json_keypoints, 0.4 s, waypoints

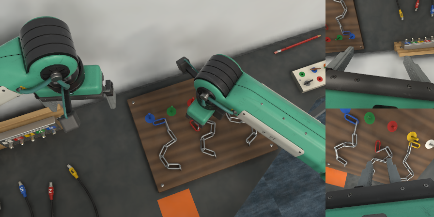R 588 -276 101, 0 0 -100, 74 -67 0, 30. L 578 -6 246, 0 0 -100, 0 100 0, 110. Camera 327 -156 848, 36 -2 -93, -6 -100 0
{"right": {"points": [588.4, -275.9, 220.7, 569.9, -258.8, 100.7, 606.8, -292.4, 100.6]}, "left": {"points": [578.2, -6.8, 365.8, 578.0, 58.5, 245.9, 578.1, -71.5, 245.6]}}

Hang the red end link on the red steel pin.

{"right": {"points": [608.3, -257.5, 179.9, 595.9, -235.3, 60.0, 620.5, -278.8, 59.9]}, "left": {"points": [578.3, -6.5, 365.7, 578.2, 58.7, 245.8, 578.2, -71.3, 245.6]}}
